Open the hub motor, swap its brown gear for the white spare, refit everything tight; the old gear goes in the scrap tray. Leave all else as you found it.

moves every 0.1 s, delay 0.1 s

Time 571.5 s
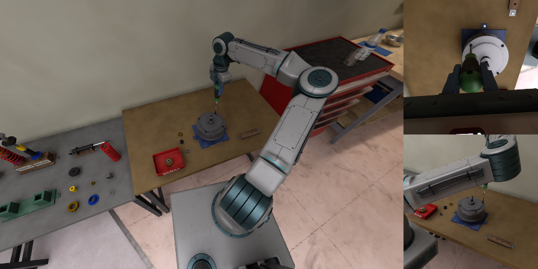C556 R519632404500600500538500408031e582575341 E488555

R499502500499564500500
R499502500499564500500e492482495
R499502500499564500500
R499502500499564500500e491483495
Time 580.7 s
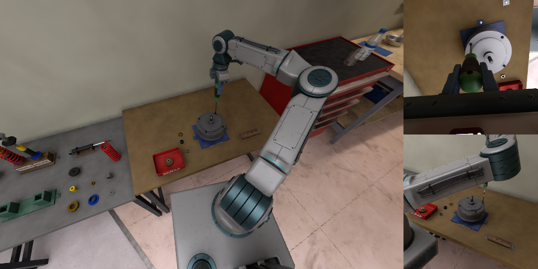C556 R519631404500600499537500407031e581576342 E488555

R500503499501442500500e504518505
R500504500501462500500
R500507500500489500500
R500504500499522500500
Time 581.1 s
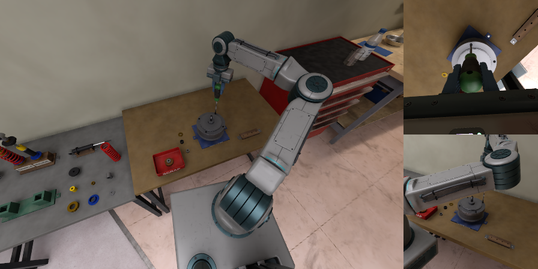C556 R519632404500600500591500459031e583582343 E488555

R499503500499548500500e498490497
R500502500499561500500
R500502499499563500500e498486495
R499502499499563500500
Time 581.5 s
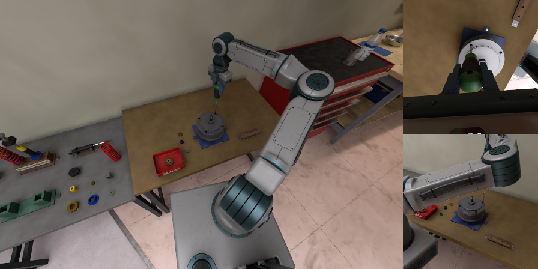C556 R519632404500600500558500419031e582578342 E488555

R499502500499564500500e495484496
R499502500499564500500
R499502500499563500500e493483495
R499502500499563500500
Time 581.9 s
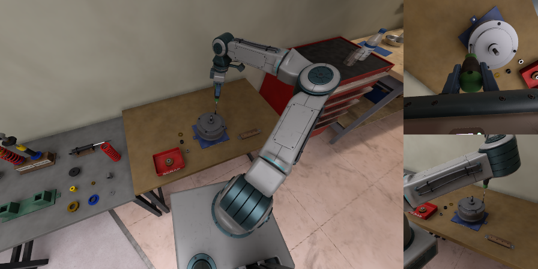C556 R519632404500600500472500404031e580571340 E488555

R499502500499564500500e492483495
R499502500499564500500
R499502500499563500500e490482494
R499502500500563500500
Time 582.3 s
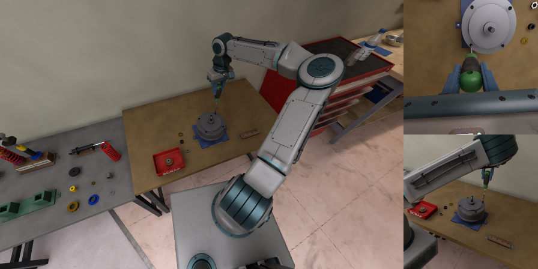C556 R519632404501600500408501461031e577563338 E488555

R499502500500563500500e488482494
R499502500500563500500
R499502500500563501500e486483494
R499502500500563500500
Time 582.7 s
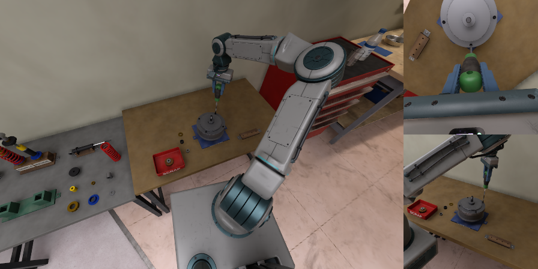C556 R519632403501600500412501548031e571555335 E488555

R499502500500563500500e483484495
R499502500500563500500
R500502500500563500500e482485495
R500502500500563500500
